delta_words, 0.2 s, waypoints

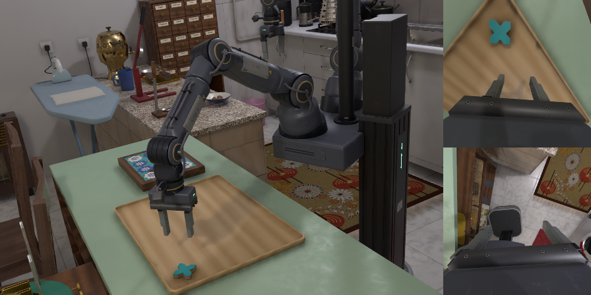R 181 377 1986, 0 100 0, 64 0 77, 110. L -179 626 1042, 0 100 0, -96 0 29, 55. Base. Camera 694, -4 36 93, 99 11 0

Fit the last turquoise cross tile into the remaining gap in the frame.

R tipaway 0 L right 7 down 1 near 50 tipaway 0 B500500500
